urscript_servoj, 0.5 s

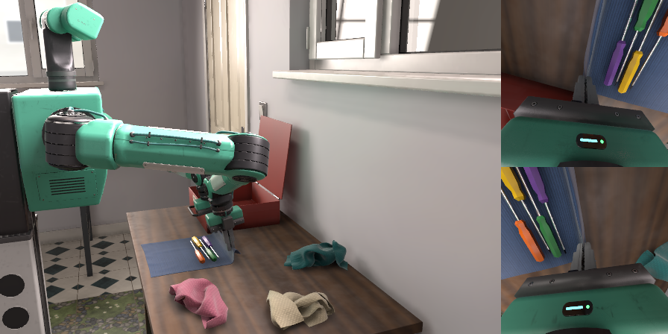R joints 85 22 -115 108 65 -66 5, 504 -46 41, 17 1 -99, 99 0 17, 3. L joints 54 36 -79 113 49 -88 -15, 503 120 41, 18 0 -98, -98 -1 -18, 3. Torso joints 687. Base. Camera 130 -1332 618, 32 92 -23, 94 -33 -2
servoj([1.4792, 0.3839, -2.0138, 1.8845, 1.1316, -1.1484, 0.0824]) # right
rq_move(249) # right
servoj([0.9413, 0.6293, -1.3803, 1.9724, 0.8581, -1.5371, -0.2686]) # left
rq_move(249) # left
set_torso([0.687])
set_base([0.000, 0.000, 0.0000])

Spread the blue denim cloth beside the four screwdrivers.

servoj([1.4788, 0.3624, -2.0777, 2.0695, 0.8033, -1.2754, 0.3819]) # right
rq_move(248) # right
servoj([0.8910, 0.6769, -1.4507, 2.1651, 0.5522, -1.5484, -0.1241]) # left
rq_move(255) # left
set_base([0.000, 0.000, 0.0001])
